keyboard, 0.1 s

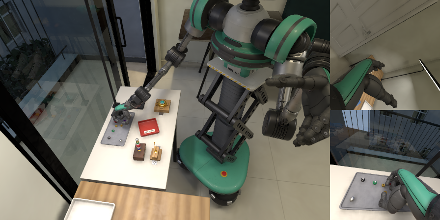R -272 878 749, -19 91 -36, -90 -1 44, 10, tips 17 29 106, 17 65 108, 6 43 74, -10 40 66, -22 39 59. L 215 300 283, -93 -6 -36, -32 -31 89, 96, tips 15 12 123, 21 -106 124, 4 -106 125, -13 -107 122, -28 -104 102. Camera 912, -3 72 69, 100 4 0

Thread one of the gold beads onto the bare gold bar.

R> d2 w2 e4
